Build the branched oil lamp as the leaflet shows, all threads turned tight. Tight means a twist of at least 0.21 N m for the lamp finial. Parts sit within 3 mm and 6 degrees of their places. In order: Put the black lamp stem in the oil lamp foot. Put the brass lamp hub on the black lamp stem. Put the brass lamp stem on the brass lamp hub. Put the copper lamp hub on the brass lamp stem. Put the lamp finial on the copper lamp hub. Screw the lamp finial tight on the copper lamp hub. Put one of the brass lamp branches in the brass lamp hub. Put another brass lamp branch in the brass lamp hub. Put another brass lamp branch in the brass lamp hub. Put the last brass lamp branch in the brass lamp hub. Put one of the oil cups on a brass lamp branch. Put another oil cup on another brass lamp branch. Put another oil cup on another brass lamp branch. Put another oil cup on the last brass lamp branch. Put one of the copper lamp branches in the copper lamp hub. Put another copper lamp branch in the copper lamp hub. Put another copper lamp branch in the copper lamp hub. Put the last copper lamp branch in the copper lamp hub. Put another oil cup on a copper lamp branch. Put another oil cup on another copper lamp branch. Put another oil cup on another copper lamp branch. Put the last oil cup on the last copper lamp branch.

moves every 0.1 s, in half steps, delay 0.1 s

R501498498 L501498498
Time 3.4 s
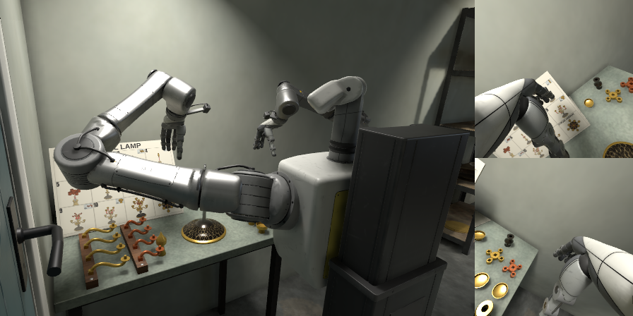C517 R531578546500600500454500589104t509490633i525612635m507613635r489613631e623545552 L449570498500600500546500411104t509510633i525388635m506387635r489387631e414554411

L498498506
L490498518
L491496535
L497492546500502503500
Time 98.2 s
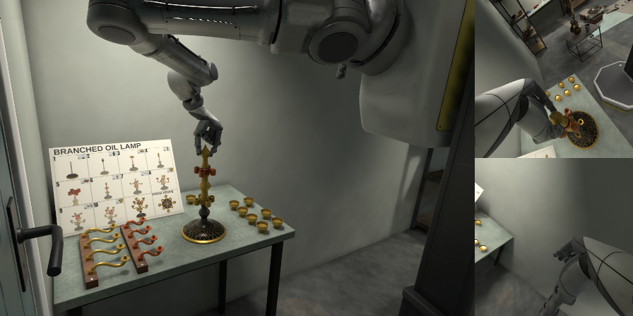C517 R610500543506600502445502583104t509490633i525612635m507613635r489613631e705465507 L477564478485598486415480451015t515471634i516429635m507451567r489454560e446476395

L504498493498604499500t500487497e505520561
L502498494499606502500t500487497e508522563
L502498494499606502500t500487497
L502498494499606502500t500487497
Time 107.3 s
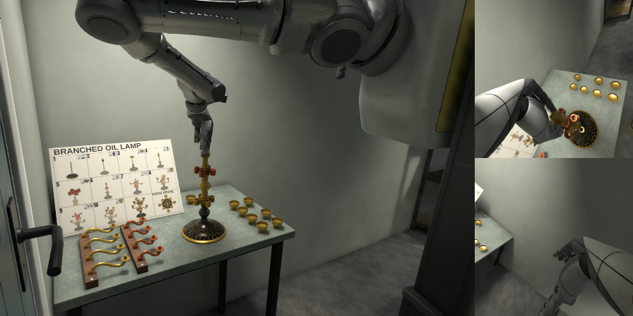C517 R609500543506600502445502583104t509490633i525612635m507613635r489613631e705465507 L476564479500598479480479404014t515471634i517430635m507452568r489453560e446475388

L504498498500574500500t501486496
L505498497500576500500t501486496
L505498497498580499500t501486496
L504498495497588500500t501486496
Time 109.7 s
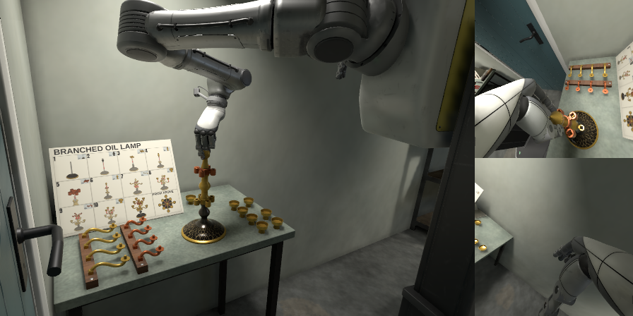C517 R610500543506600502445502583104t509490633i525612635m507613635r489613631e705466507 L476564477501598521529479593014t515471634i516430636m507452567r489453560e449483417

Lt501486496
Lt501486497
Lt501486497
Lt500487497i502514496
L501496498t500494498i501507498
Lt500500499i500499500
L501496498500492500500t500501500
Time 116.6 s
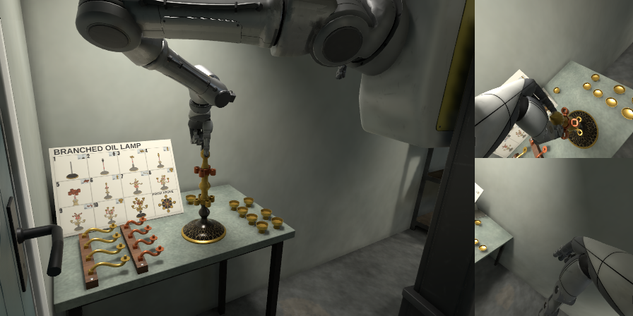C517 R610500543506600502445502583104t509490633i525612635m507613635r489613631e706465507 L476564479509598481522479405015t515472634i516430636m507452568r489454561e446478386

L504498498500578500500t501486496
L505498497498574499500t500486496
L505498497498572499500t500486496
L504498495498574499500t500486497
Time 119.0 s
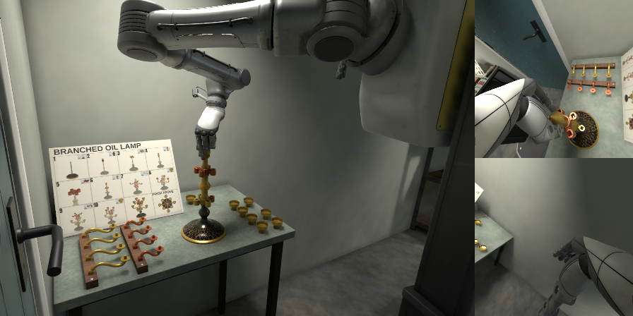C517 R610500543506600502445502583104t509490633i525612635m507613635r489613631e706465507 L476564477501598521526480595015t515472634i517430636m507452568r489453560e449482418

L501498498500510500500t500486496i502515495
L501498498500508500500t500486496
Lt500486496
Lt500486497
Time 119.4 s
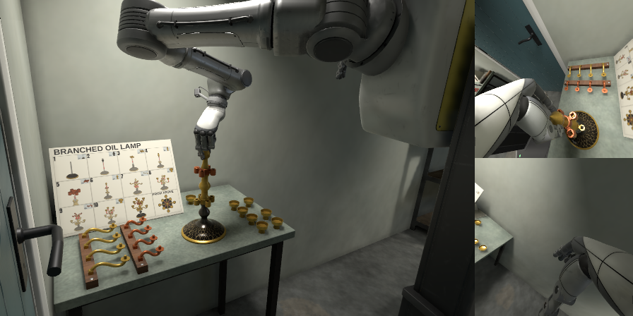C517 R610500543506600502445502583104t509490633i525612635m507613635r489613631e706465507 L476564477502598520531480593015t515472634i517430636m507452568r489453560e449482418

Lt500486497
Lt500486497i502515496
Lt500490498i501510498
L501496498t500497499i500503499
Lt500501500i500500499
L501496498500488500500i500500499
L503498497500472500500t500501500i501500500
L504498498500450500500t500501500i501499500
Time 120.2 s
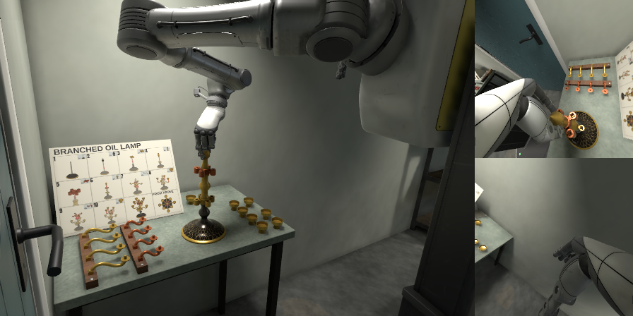C517 R610500543506600502445502583104t509490633i525612635m507613635r489613631e706465507 L476564477501598521526480594017t515473634i516428635m507452568r489453560e449482418

L505500497500432500500t499503499i500497500
L506498500500416500500t499506500i500493500m500501504r500501503
L506498500500404500500t499504500m500501506r500503507
L504498501500398500500t500501500m500500506r500503507
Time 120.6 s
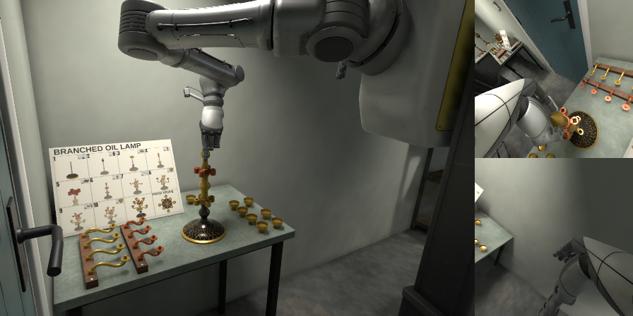C517 R610500543506600502445502583104t509490633i525612635m507613635r489613631e706465507 L477564478490598518477480595023t514477634i517423635m507452570r489454562e449483418

L504500501500396500500i499500500m500500507r500502507e495492482
L504498501500396500500m500500506
L503496503500396500500r500500503
L503498503501396498500
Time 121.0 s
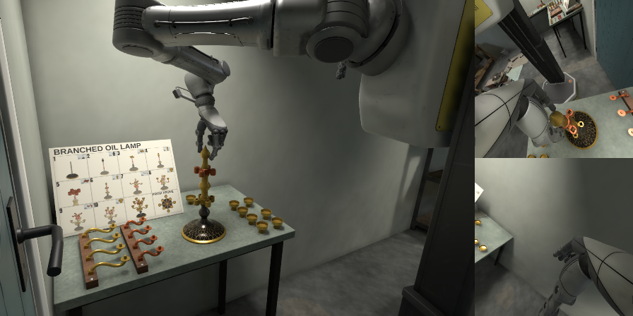C517 R610500543506600502445502583104t509490633i525612635m507613635r489613631e706465507 L477564478480598506419480555024t514477634i516422636m507453578r489457570e448481414

L500498503503396500500m500500501
L499498502502396501500
L499498502500396500500e494478455
L499498502501398498500
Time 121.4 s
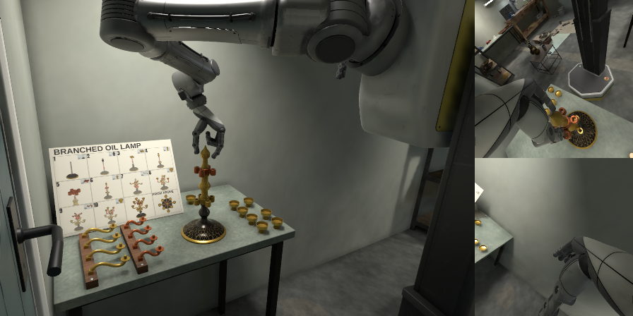C517 R609500543506600502445502583104t509490633i525612635m507613635r489613631e706465507 L477564478480598491403479487024t514477634i516422636m507453579r489457571e447479404

L499500502503400500500
L497500500503408500500
L497498500503416500500
L498498499502422501500
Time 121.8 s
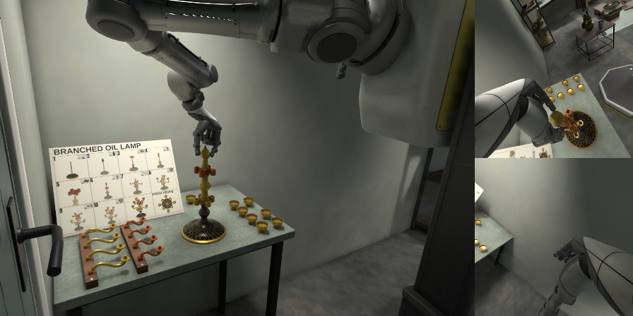C517 R610500543506600502445502583104t509490633i525612635m507613635r489613631e706465507 L477564479491598480433479429024t514477634i516422636m507453579r489457571e446475395

L501498498502426501500
L500498497502430501500
L500500497502428501500
L498500496502426501500
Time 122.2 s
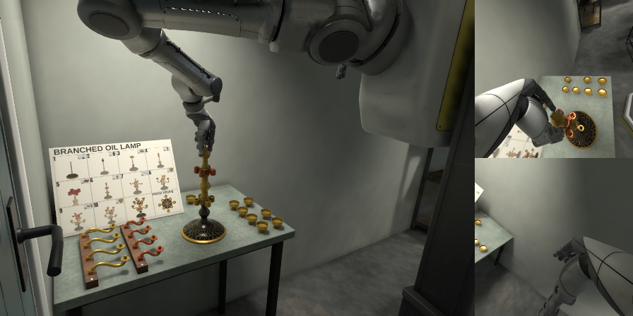C517 R610500543506600502445502583104t509490633i525612635m507613635r489613631e705465507 L476564479503598478484479404024t514477634i516422636m507453579r489457571e446474388

L498498496502420501500
L498498496502414501500
L498498496502406501500e498532509
L500500497502402501500
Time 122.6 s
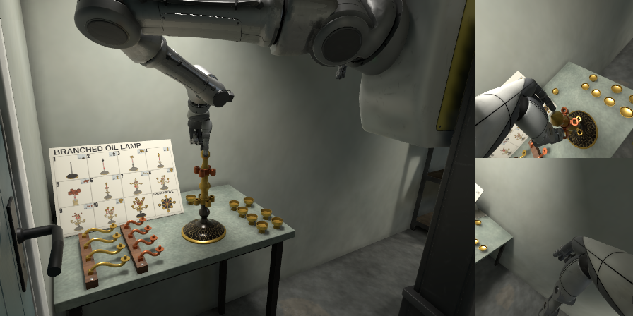C517 R609500543506600502445502583104t509490633i525612635m507613635r489613631e705465507 L476564478514598484541479411024t514477634i516422636m507453579r489457571e446479386

L500500494500398500500
L500500494499396502500
L501498493499400502500e504544554
L502498494499414502500
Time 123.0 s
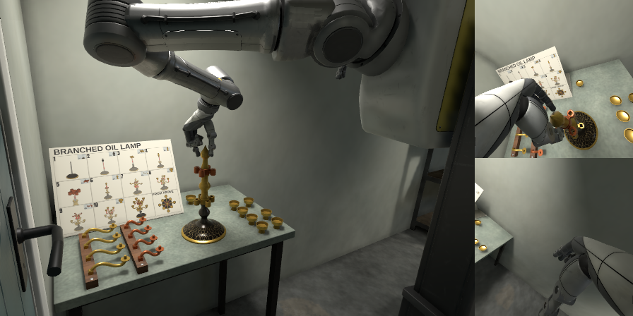C517 R609500543506600502445502583104t509490633i525612635m507613635r489613631e705465507 L475564478521598496586480453024t514477634i516422636m507453579r489457571e446486390

L502498494499430502500
L504500495499454502500
L504500495497472500500
L503500497497482500500
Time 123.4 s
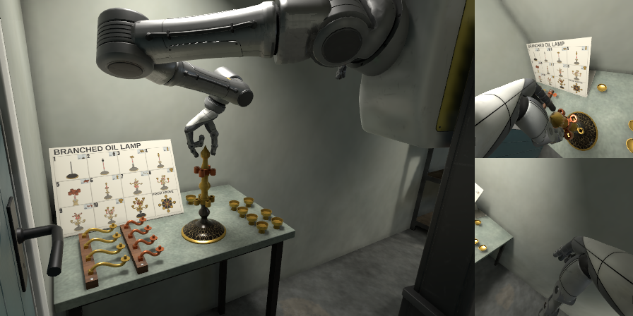C517 R610500543506600502445502583104t509490633i525612635m507613635r489613631e705465507 L476564478520598505598480493024t514477634i516422636m507453579r489457571e447492397

L503498497499486502500
hold
hold
Lt500501500i500501500
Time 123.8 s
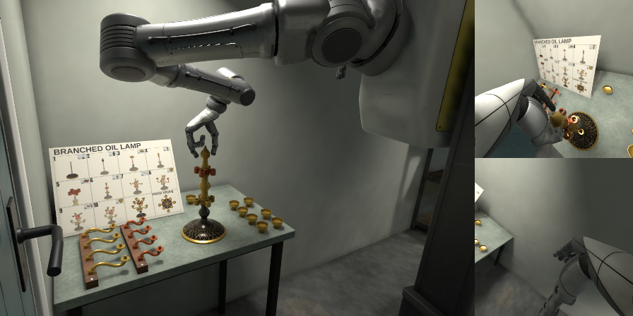C517 R610500543506600502445502583104t509490633i525612635m507613635r489613631e705465507 L476564478519598506598481501024t514477634i516422636m507453579r489457571e447493399

Lt500497500i500505500
Lt500496501i500506500
Li500506500
Lt501496500i501506500
Lt501494500i501506500
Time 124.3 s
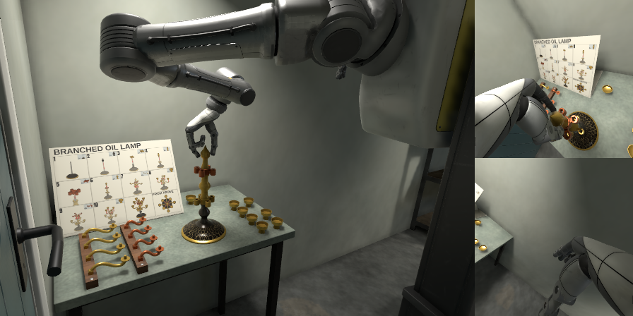C517 R610500543506600502445502583104t509490633i525612635m507613635r489613631e705465507 L476564478519598506598481501018t514474635i516427636m507453579r489457571e447493400

Li500501500
Lt500495499i500505499
Lt501490497i501511497m500500498r500499498
Lt501485496i502516495m500500496r500500497
Lt501486496r500500497
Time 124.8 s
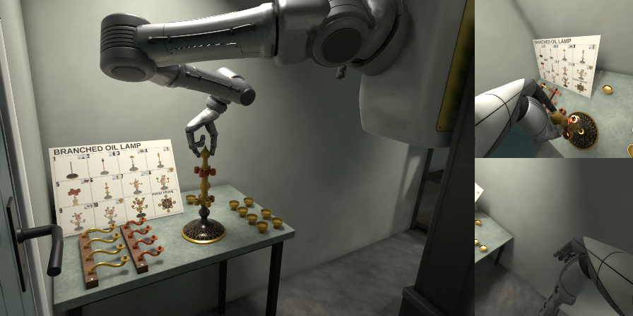C517 R610500543506600502445502583104t509490633i525612635m507613635r489613631e705465507 L476564478519598506598481501014t515472634i516429636m507453579r489456570e447493400

L501498498500508500500t501484496i502516495m500500497r500500497
L501498498498520499500t501484496m500500497r500500497
L500498500500538497500t501484496m500500497r500500497
L502498501501558498500t501484496m500500497r500500497
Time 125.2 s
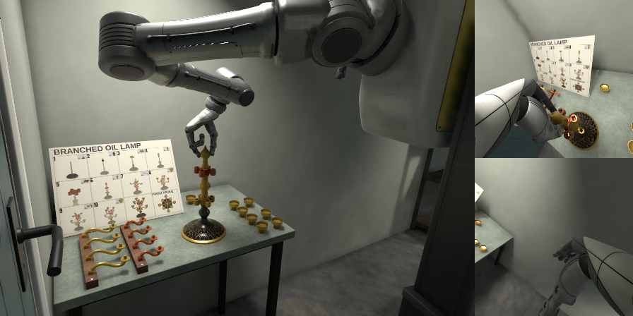C517 R609500543506600502445502583104t509490633i525612635m507613635r489613631e705465507 L476564478520598503598480492014t515472634i516430635m507453574r489456566e447493399

L502498501501576498500t501484496m500500497r500499497e495464464
L503498503501592498500t501484496m500500497r500499497
L503498503501602498500t501484496m500500497r500499497
L504498501501606498500t501484496m500499497r500499498
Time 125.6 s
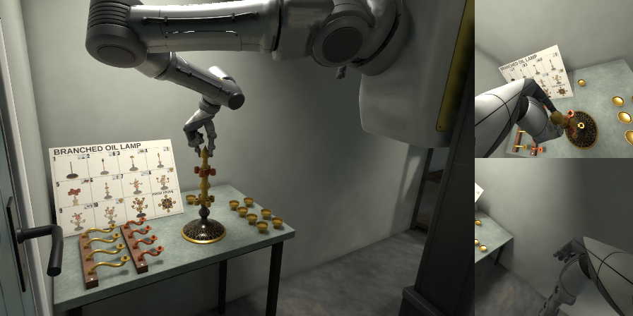C517 R609500543506600502445502583104t509490633i525612635m507613635r489613631e705465507 L476564478520598492578479441014t515472634i516430635m507453571r489455562e446486392

L504498501501602498500t501484496
L504498501501598498500t501484496r499498499
L506498500501590498500t501484496
L506498500501584498500t501484496e499468510
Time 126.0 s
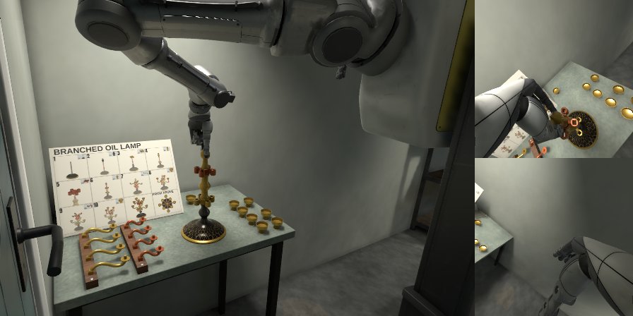C517 R610500543506600502445502583104t509490633i525612635m507613635r489613631e705465507 L476564479509598481520479404014t515472634i516430635m507452568r489454560e446479386

L504498498501578498500t501484496
L504498498501574498500t501484496
L504498498498570499500t501484496
L504498498498570499500t501484496
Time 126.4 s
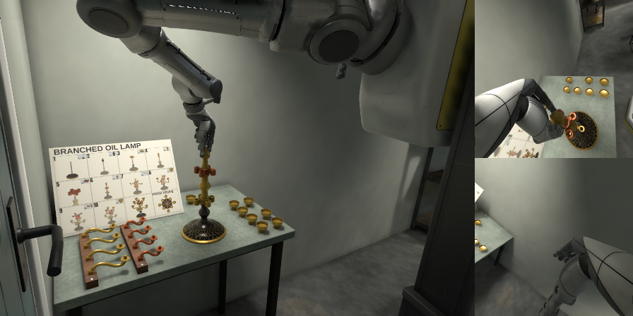C517 R610500543506600502445502583104t509490633i525612635m507613635r489613631e705465507 L476565479499598480468481407014t515472634i516430635m507452568r488453560e446473388

L504498495498574499500t501484496
L504498495500580500500t501484496
L504498495500588500500t501484496i503516496
L504498495497594500500t501485496
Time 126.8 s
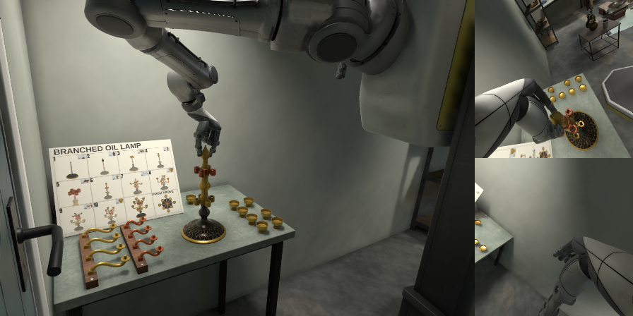C517 R610500543506600502445502583104t509490633i525612635m507613635r489613631e706465507 L477565479489598484425481437014t515471634i516430635m507452568r488453560e446473394

L504498495497600500500t501485496
L505498494497604500500t500485496
L504498493497606500500t501485496i502516495
L501498493499606502500t501485496e511522563
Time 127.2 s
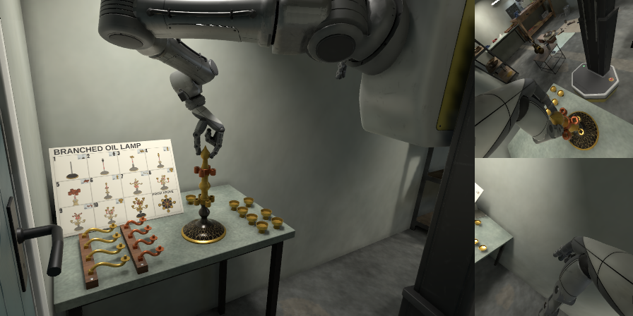C517 R609500543506600502445502583104t509490633i525612635m507613635r489613631e705465507 L477565478481598495402481500014t515471634i517430636m507452568r488453560e446478404

L501498493499606502500t501485496
L499498492499606502500t501485496
L498498493499606502500t501485496e512512547
L498498493499606502500t501485496
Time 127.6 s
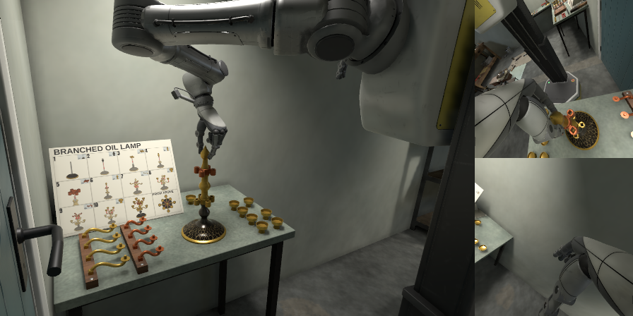C517 R610500543506600502445502583104t509490633i525612635m507613635r489613631e706464507 L477565478484598511434481573014t515471634i517430636m507452568r488453560e449481415

L497498495499606502500t501485496
L497498495500602503500t501485496
L497498497500592503500t501485496
L497498497500578503500t501484496
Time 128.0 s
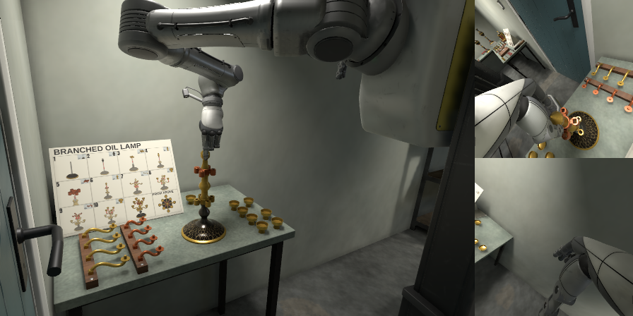C517 R610500543506600502445502583104t509490633i525612635m507613635r489613631e706465507 L476565477495598519498480598014t515471634i517430636m507452568r488453560e450483418

L498498499500556503500t501484496
L500498497502532501500t501484496
L500498497500516500500t501485496e500494503
L501498498500512500500t501485496
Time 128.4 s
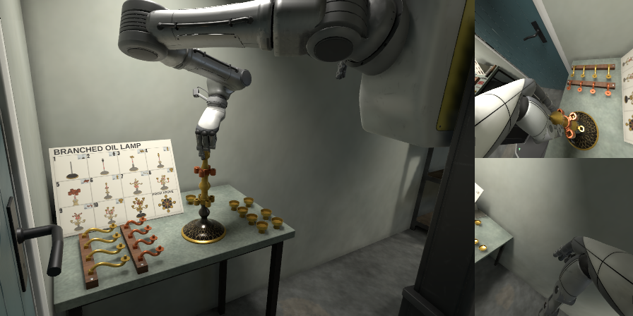C517 R610500543506600502445502583104t509490633i525612635m507613635r489613631e706465507 L476565477500598520524480595014t515471634i517430636m507452568r488453560e450483418

L501498498500510500500t501484496
L501498498502510501500t501484496
L501498498502508501500t501485496
Lt501485496
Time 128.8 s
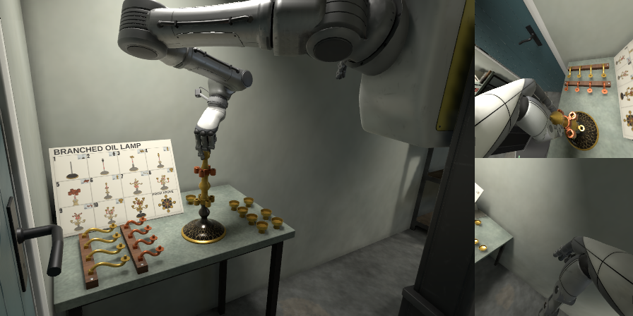C517 R610500543506600502445502583104t509490633i525612635m507613635r489613631e706465507 L476565477501598520532481593014t515471634i517430636m507452568r488453560e450482418

Lt501485496
Lt501485496
Lt501485497
Lt501493498i501507498
L501496498t500501500i500499500
L501496498501492498500
L501498498500480500500t500501500
L503500497500460500500t500501500i500500499
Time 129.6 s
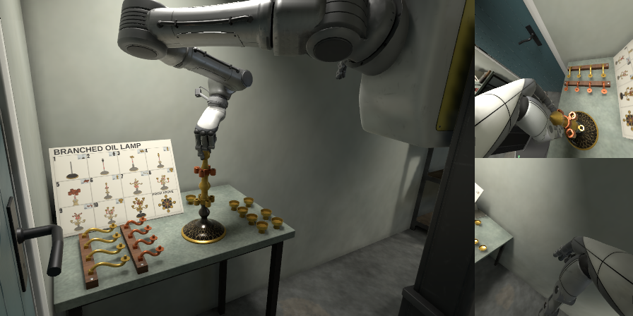C517 R610500543506600502445502583104t509490633i525612635m507613635r489613631e706465507 L476564478501598520529480594017t515473634i517428636m507452568r488453560e450482418

L504500498500442500500t500501500i500499500
L506498500500422500500t499505500i500494500m500500501r500501501
L506498500500408500500i500492500m500501506r500502505
L506498500500400500500t500503500i500495500m499502508r501503507
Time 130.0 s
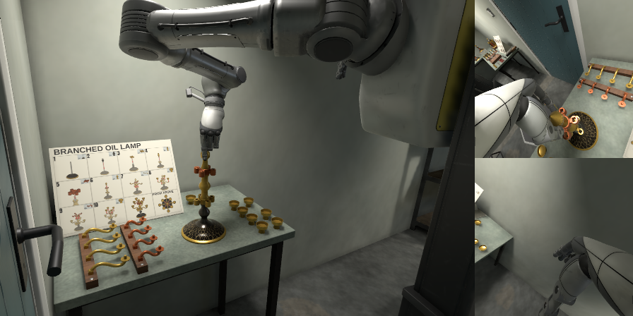C517 R610500543506600502445502583104t509490633i525612635m507613635r489613631e706465507 L477565478489598518477480595023t514477634i517423636m507452570r488454562e450483418

L504498501500396500500m499502508r501503507e495492485
L504498501501396498500t500499500m499500506r500501506
L503498503501396498500m500499504r500500504
L502496501500394497500m500499502
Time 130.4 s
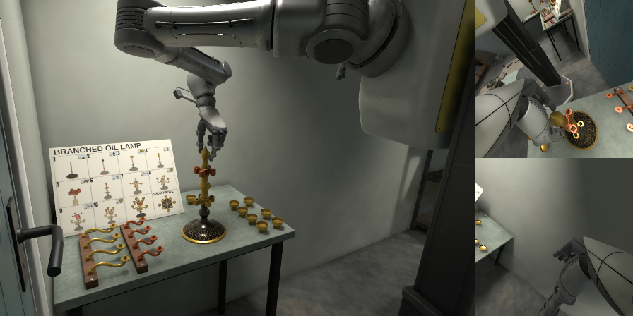C517 R610500543506600502445502583104t509490633i525612635m507613635r489613631e705465507 L477565478481598508425480563024t514477634i517421636m506454578r489457569e449481415

L500498503501394498500m500500502
L500498503501396498500m500500501r500500501e491482455
L500498503503396500500
L499498502502396501500
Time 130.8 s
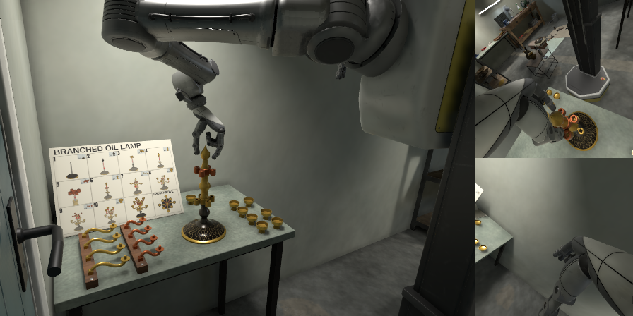C517 R609500543506600502445502583104t509490633i525612635m507613635r489613631e706465507 L477564479482598491403481485024t514477634i517421636m507453580r489456571e446477403

L500500500502398501500
L499498502503404500500
L498498499503414500500
L498498499503422500500
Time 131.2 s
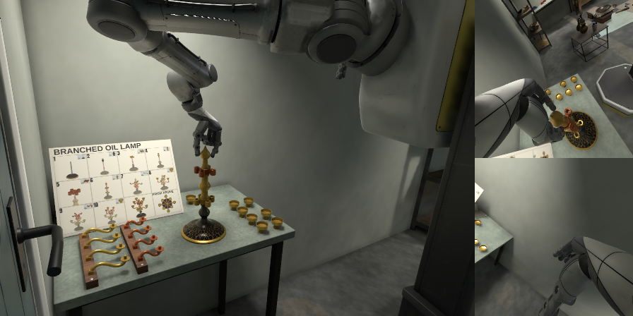C517 R610500543506600502445502583104t509490633i525612635m507613635r489613631e706465507 L477565479490598482429480433024t514477634i517421636m507453580r489456571e446475396

L498500499503428500500
L498500499502430501500
L500498497502430501500
L500498497502428501500
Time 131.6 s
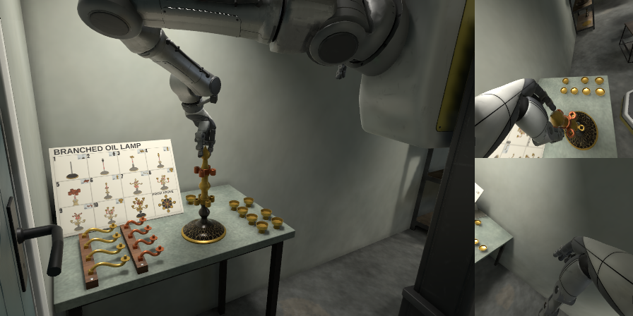C517 R609500543506600502445502583104t509490633i525612635m507613635r489613631e705465507 L476565479500598479471480406024t514477634i517421636m507453580r489456571e446473389

L500498497502424501500
L500500497502418501500e500522500
L498500496502410501500
L500498494502404501500
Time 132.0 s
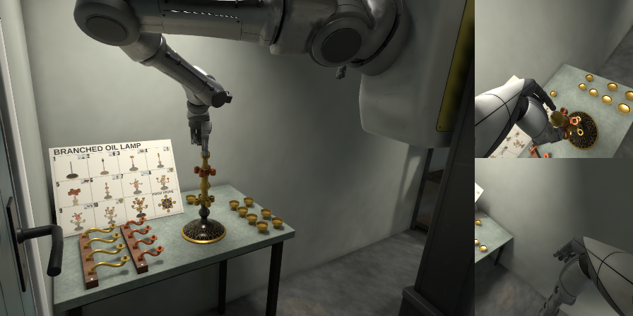C517 R609500543506600502445502583104t509490633i525612635m507613635r489613631e705465507 L476565479511598483525481405024t514477634i517421636m507453580r489456571e446477386

L500498494499398502500
L501498496499396502500
L501500496499396502500
L502500494499406502500e504542554
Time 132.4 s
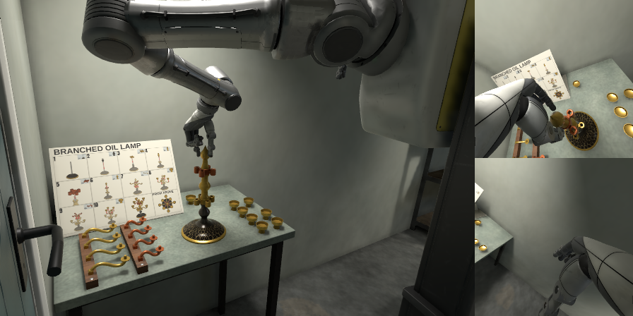C517 R610500543506600502445502583104t509490633i525612635m507613635r489613631e705465507 L476564478519598494581481445024t514477634i517421636m507453580r489456571e446484390

L502498494499420502500
L504498495499442502500
L504500495497464500500
L503500497497478500500
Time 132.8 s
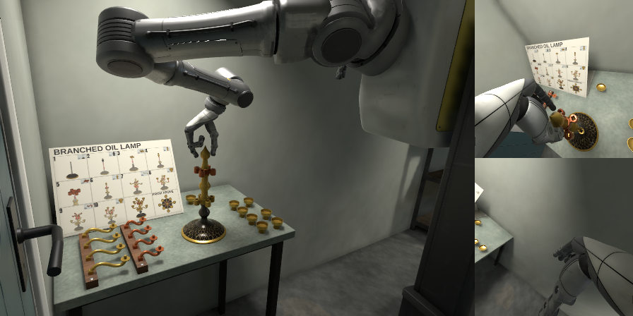C517 R610500543506600502445502583104t509490633i525612635m507613635r489613631e705465507 L476565478519598505598481491024t514477634i517421636m507453580r489456571e446491398

L503498497499484502500
L503498497499490502500
hold
hold
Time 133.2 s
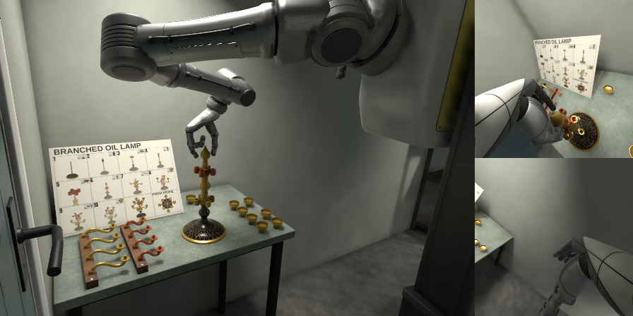C517 R610500543506600502445502583104t509490633i525612635m507613635r489613631e705465507 L476565478518598505598482501024t514477634i517421636m507453580r489456571e447493400

L501498498500500500500t500499500
Lt501496500i500504500
Lt501495500i500506500
Lt501495500
Lt500500499i499506500
Lt500501500i500506500
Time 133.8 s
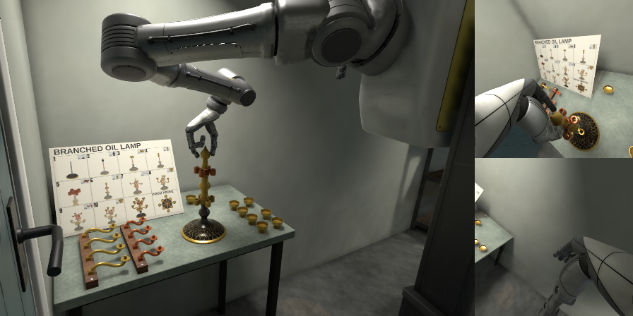C517 R610500543506600502445502583104t509490633i525612635m507613635r489613631e705465507 L476565478518598505598482501018t515473634i517426636m507453580r489456571e447493401

Li500506500
Lt500499500i500503499
Lt501484496i502516495m500500498r500500498
Lt503471491i505528489m500500496r500500497
